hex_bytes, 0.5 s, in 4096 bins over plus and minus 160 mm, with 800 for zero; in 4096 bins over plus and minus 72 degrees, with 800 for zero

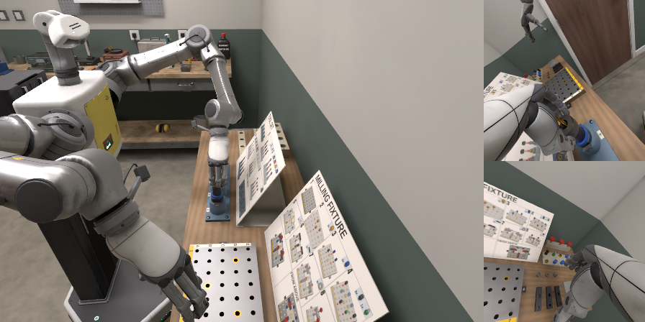R -118 441 276, 0 100 0, 86 0 -51, 104, tips 9 -10 133, 25 112 135, 7 113 135, -11 113 131. L -88 579 768, 0 100 0, -7 0 100, 39, tips 14 -22 134, 25 -77 136, 7 -77 136, -11 -77 131. Base. Camera 735, 0 55 84, 100 0 0

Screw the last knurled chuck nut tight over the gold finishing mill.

8048048028008008000008008008008008008008008008008008008007FB80380F7F9803DD7CFC8126ED7B37EA8A17CE7F98437E1800833800800800800
